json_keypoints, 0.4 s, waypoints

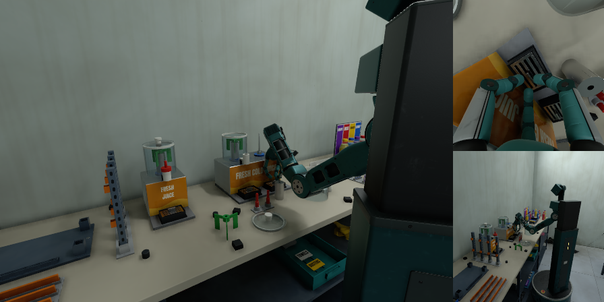R 493 316 72, 4 5 -100, -96 27 -2, 21, tips 0 -18 152, 16 9 153, -16 9 153. Base. Camera -503 233 452, 92 30 -24, 30 -95 -4
{"arm": {"points": [488.6, 309.5, 192.0, 512.8, 310.5, 72.7, 473.8, 321.4, 71.8], "thumb": [0.0, -18.2, 152.2], "index": [16.4, 9.5, 152.9], "middle": [-16.1, 9.3, 152.5]}, "base": [0.0, 0.0, 0.000]}

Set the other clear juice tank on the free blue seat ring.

{"arm": {"points": [489.4, 309.3, 299.5, 513.3, 310.3, 180.2, 474.4, 321.2, 179.3], "index": [16.4, 9.3, 152.1], "middle": [-16.1, 9.1, 152.6]}}
